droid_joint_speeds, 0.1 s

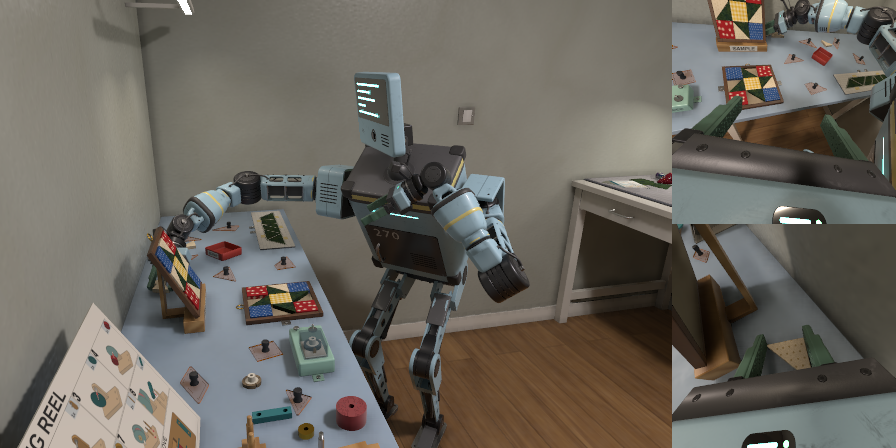R joints -47 117 66 67 -34 30 -56, 715 -483 33, 74 37 -56, 45 -89 -1, 50. L joints 107 28 -34 136 -97 85 29, 391 18 250, 27 -80 -54, -94 -34 3, 110. Torso joints 257. Base. Camera 1530 599 637, -81 -49 -31, -52 85 0

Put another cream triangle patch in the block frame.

[0.06, -0.05, 0.02, 0.07, -0.11, 0.01, 0.10, 0.59, 0.06, -0.02, 0.02, -0.01, 0.03, 0.02, 0.03, 0.00, -0.015, 0.000, 0.000, 0.00]
